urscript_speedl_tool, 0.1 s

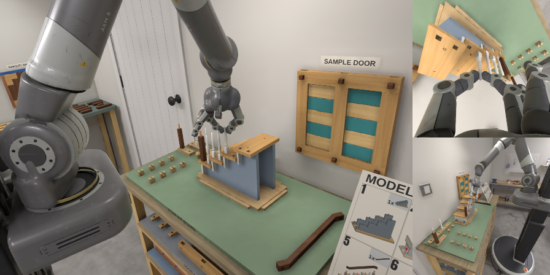R 23 363 883, 0 93 36, -97 -9 22, 2, tips 0 -16 175, 30 98 176, 0 10 178, -30 98 176. Base. Camera 647, -4 41 91, 99 11 0

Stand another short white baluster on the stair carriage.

speedl(in_tool([0.000, 0.000, 0.000, 0.00, 0.00, 0.00]), a=5)
rq_move(255)
set_thumb([0.000, -0.070, 0.035])
set_index([0.000, 0.000, 0.000])
set_middle([0.000, 0.118, 0.063])
set_ring([0.000, 0.000, 0.000])
set_base([0.000, 0.000, 0.00])
